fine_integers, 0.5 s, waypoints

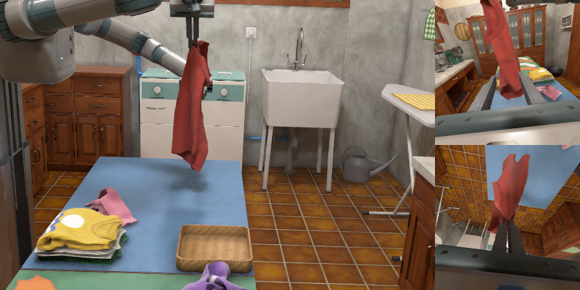R 531 -2 1310, 0 57 -82, -100 -2 -1, 5. L 529 181 1106, 0 -100 -9, -100 0 0, 56. Base. Camera 614 -1608 1476, 0 96 -30, 100 1 3
53106,-229,131039,-18972,18480,5813,477,52915,18125,110633,12740,-12703,11690,5579,0,0,0

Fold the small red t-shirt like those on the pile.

53117,-165,131085,-21435,15612,4879,627,53042,17173,111015,12167,-13043,11190,5447,-8,9,1
